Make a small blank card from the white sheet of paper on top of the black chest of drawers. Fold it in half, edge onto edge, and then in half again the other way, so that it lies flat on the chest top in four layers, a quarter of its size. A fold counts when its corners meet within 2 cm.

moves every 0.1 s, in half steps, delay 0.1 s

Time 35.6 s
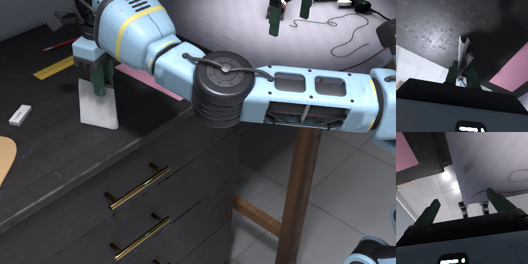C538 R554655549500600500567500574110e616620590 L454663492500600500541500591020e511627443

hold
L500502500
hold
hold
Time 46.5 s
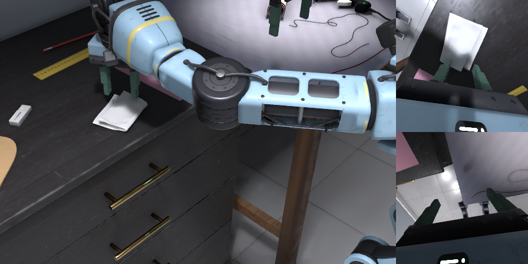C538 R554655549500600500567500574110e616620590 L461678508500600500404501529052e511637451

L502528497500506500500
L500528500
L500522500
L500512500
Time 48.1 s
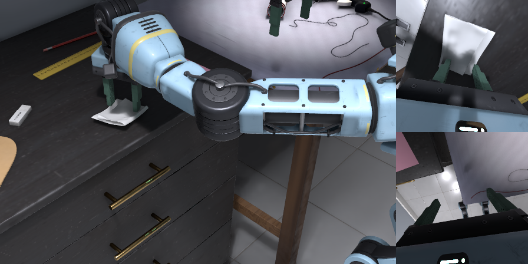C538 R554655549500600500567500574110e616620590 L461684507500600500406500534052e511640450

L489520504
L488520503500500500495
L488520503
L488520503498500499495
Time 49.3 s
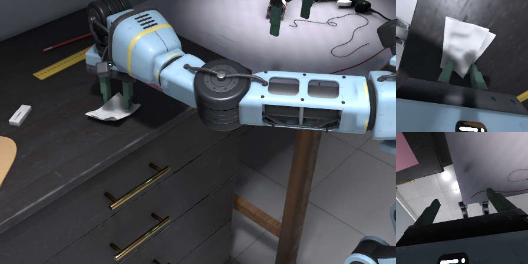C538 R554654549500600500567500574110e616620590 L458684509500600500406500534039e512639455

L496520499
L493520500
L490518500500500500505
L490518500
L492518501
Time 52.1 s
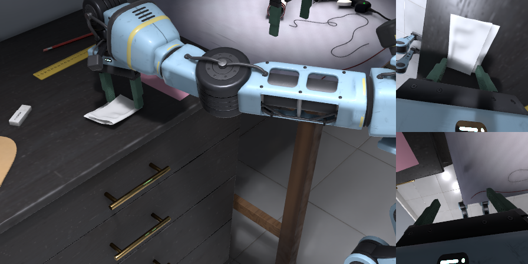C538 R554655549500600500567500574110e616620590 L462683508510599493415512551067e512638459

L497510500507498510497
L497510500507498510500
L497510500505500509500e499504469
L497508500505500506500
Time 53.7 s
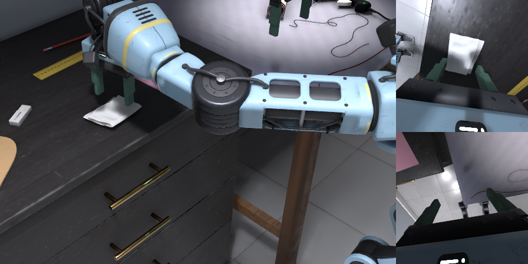C538 R554655549500600500567500574110e616620590 L455674499500600500414500551069e511635447

L484504472
L495502491
hold
hold
L493512482495500494503
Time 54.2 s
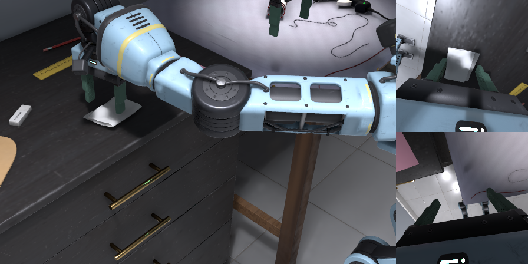C538 R554655549500600500567500574110e616620590 L453675495500600500414500551069e511635445

L487524467491500485500
L490528474491500483500
L495526491491500485500
L500524497493500492500
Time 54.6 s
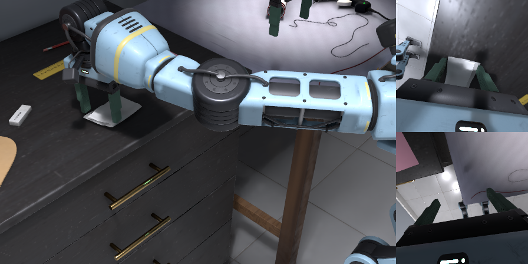C538 R554655549500600500567500574110e616620590 L451679490509599495415511551072e511634454

L498522499
L497516498502500504500
L497510500505500509496
L497512500506498512500
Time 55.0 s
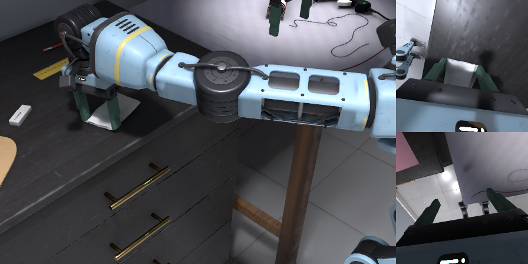C538 R554655549500600500567500574110e616620590 L451683490510599494415511551071e511636452

L499510502507498510494
L500510500505500509500
L498510499504500508500
L498508499504500505500
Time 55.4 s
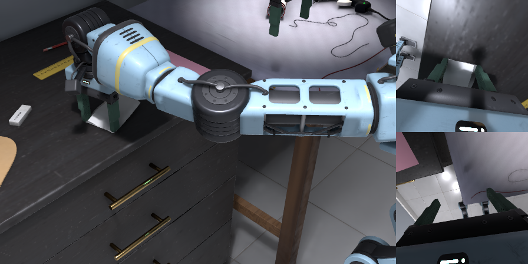C538 R554655549500600500567500574110e616620590 L451684491501600499414502551065e511639444

hold
hold
hold
L500498500
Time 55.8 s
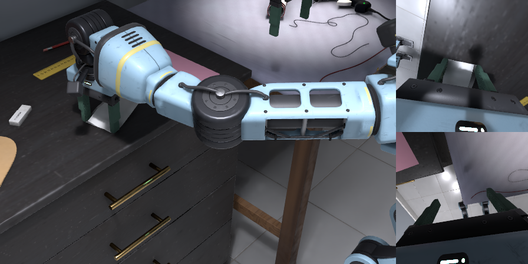C538 R554655549500600500567500574110e616620590 L451684490500600500414500551065e511639443

L500486500
L501470506497500498500
L507458513495500494505
L521468531495500491500
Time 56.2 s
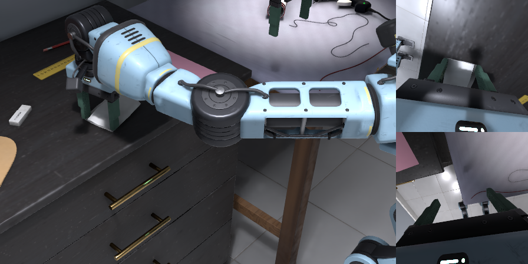C538 R554655549500600500567500574110e616620590 L451678492502600498414503551065e511636447

L531490542493500490500e503484542
L525514537493500490500
L515530524496500492500
L507534510
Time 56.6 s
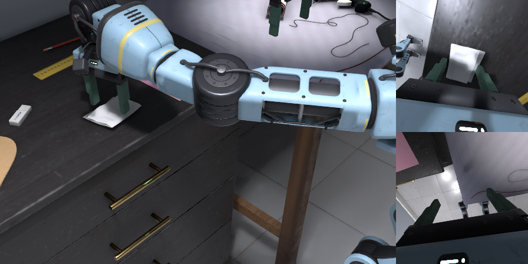C538 R554655549500600500567500574110e616620590 L456679498509599494414511550070e511635455

L502524501
L498514499502500504500
L497510500504500508497
L497510500505500509500
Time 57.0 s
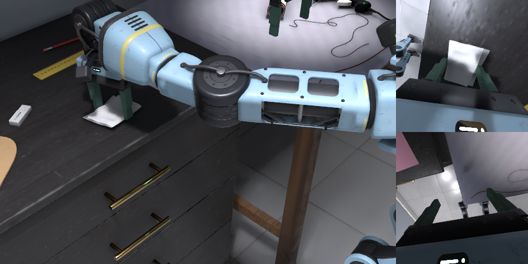C538 R554655549500600500567500574110e616620590 L457683499508600495414509551069e511637453

L498510499505500509497
L497510500505500509500
L497510500505500506500
hold
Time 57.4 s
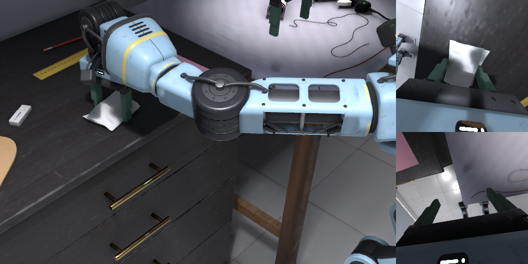C538 R554655549500600500567500574110e616620590 L456684500501600499414501551064e511639447

hold
hold
hold
L498498499
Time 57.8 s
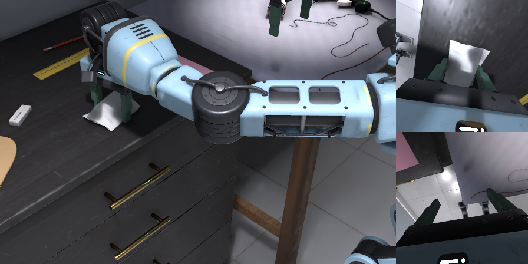C538 R554655549500600500567500574110e616620590 L456684500500600500414500551064e511639447

L498488499
L500472500
L500460500499496502503
L499462502499474502500
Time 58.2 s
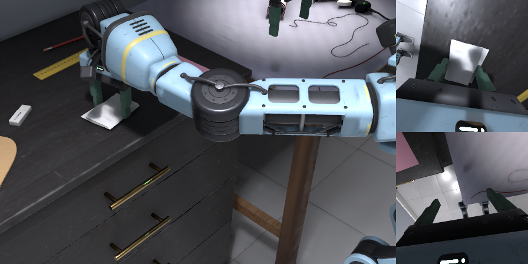C538 R554655549500600500567500574110e616620590 L456677500500600499412500548067e511637447

L496472502500450500503
L493480502500424500500
L492484504500406500504
L492492504500400500500e500490513
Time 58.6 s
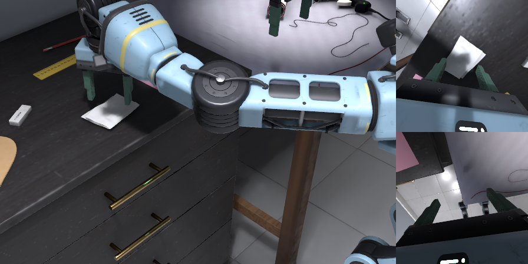C538 R554655549500600500567500574110e616620590 L455674500500600500400500501074e511635450

L490496503500398500503
L490500503500398500500
L492500504499402502500
L494504501499416502500
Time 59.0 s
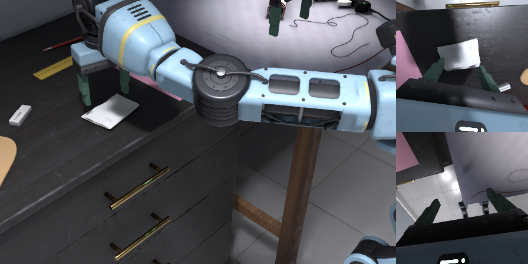C538 R554655549500600500567500574110e616620590 L453673501500600499426500433077e511634453

L494504501500436500500
L497504500500466500500
L499502502500490500503
hold
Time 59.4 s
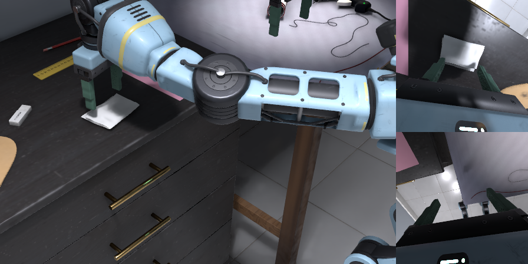C538 R554655549500600500567500574110e616620590 L452674501500600499449500414079e511635454

hold
hold
hold
L490516503
L482532507503500500500
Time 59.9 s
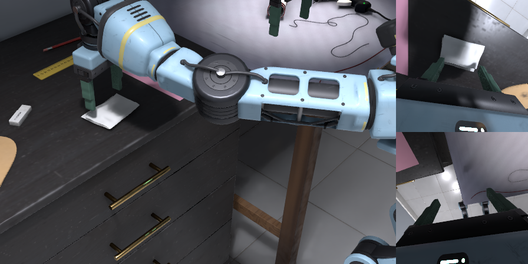C538 R554655549500600500567500574110e616620590 L451675501500600500449500414080e511635455

L485540506
L495538504
L500530500
L498520499500500500497
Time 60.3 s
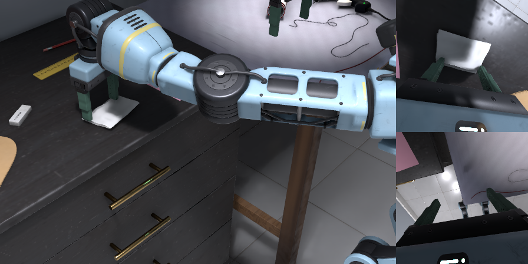C538 R554655549500600500567500574110e616620590 L450683502500600501449501414080e512638457

L500512500500500500509
hold
hold
hold
L500504500
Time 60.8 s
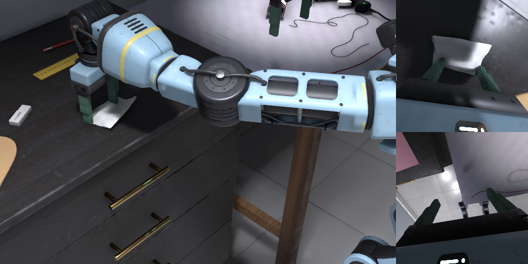C538 R554655549500600500567500574110e616620590 L450684502500600501449500414077e512638457

hold
hold
hold
L498488499
L502472497
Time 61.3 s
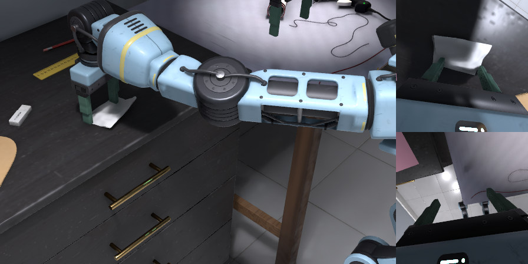C538 R554655549501600500567500574110e616620590 L449682502500600501449501414079e512638457

L517462491
L531466483e493498444
L537486475
L535508477
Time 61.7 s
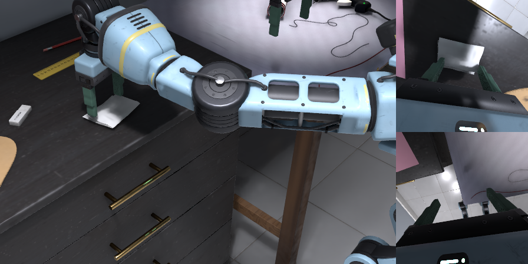C538 R554655549500600500567500574110e616620590 L455677499500600501449500414079e511638447

L524526485
L508532496
L502530501
L500522500
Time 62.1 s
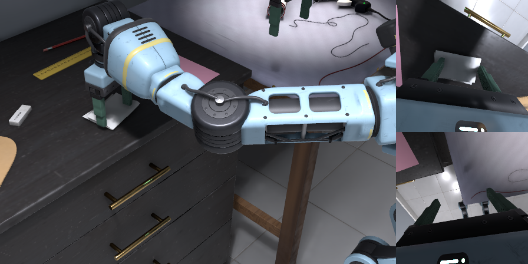C538 R554655549500600500567500574110e616620590 L458683497500600501449501414079e511642442

L500512500
hold
hold
L500488500
L499472502
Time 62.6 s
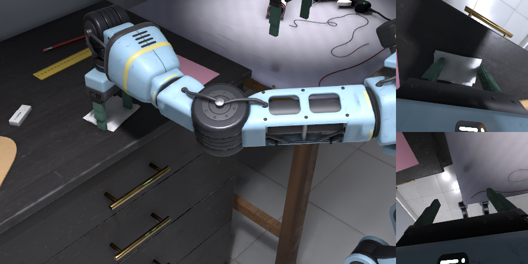C538 R554655549500600500567500574110e616620590 L458684497500600501449501414079e511642442

L491464505
L485466509
L481486511
L480508513
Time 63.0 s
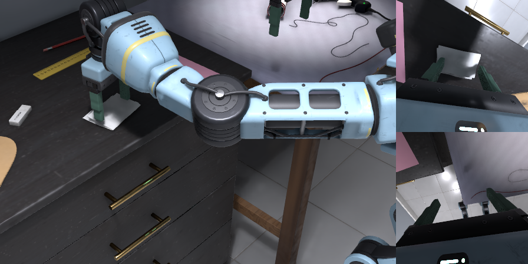C538 R554655549500600500567500574110e616620590 L456677498500600501449501414079e511638447

L487526507
L496532502
L500530500
L500520500
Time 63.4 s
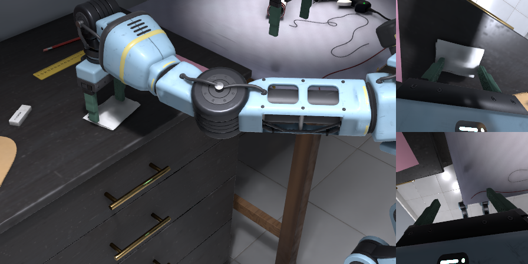C538 R554655549500600500567500574110e616620590 L454682499500600501449501414079e511641449

L500510500
hold
hold
L500488500
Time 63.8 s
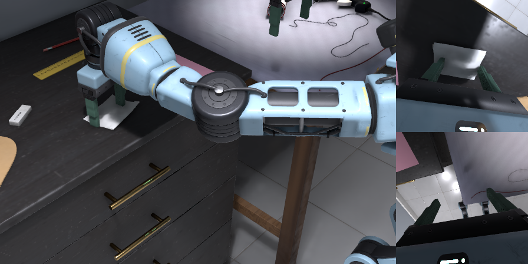C538 R554655549500600500567500574110e616620590 L454684499500600501449501414079e511641449

L500472500498500499506
L500454500
L501442498499500502515
L507442498
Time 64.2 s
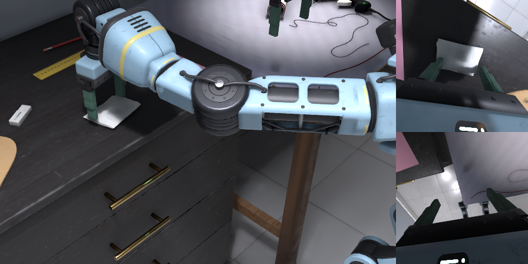C538 R554655549500600500567500574110e616620590 L454675499500600500449500414099e511637450

L510450497
L507470498
hold
hold
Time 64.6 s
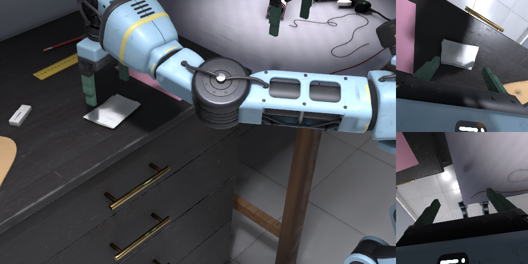C538 R554655549500600500567500574110e616620590 L455668499500600500449500414100e511634450

hold
L519472492500500500510e498486476
L542444482e498476450
L565428472e500470432
L577432469e505464421
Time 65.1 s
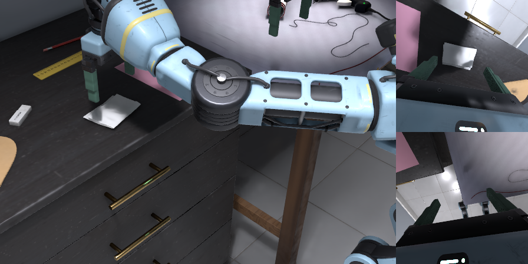C538 R554655549500600500567500574110e616620590 L461660496499600500449500414110e511630441

L583442468e509458419
L580458468e512464429
L551478479e510476455
L519492492e505494484
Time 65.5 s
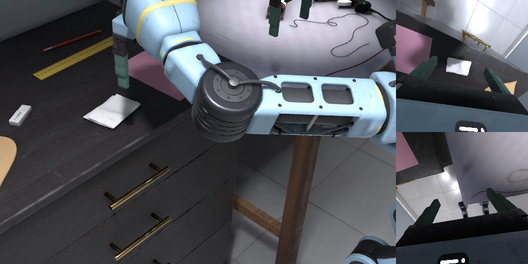C538 R554654549500600500567500574110e616620590 L478649490499600500449499414110e513623427

Le499500502
hold
hold
hold
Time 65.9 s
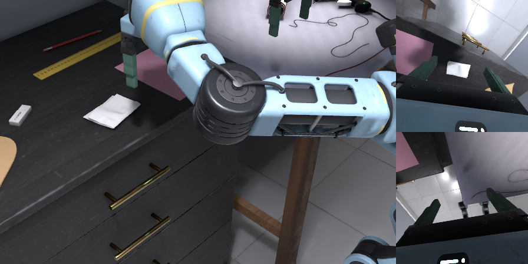C538 R554655549501600500567500574110e616620590 L478649489500600500449500414110e513623427

hold
hold
hold
hold
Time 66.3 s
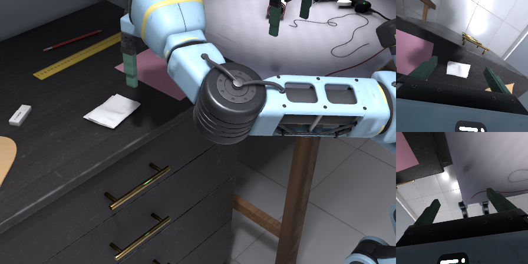C538 R554655549500600500567500574110e616620590 L478649489500600500449500414110e513623427

hold
hold
hold
hold
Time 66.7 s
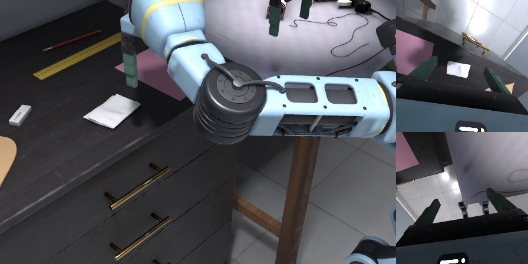C538 R554655549500600500567500574110e616620590 L478649489500600500449500414110e513623427

done
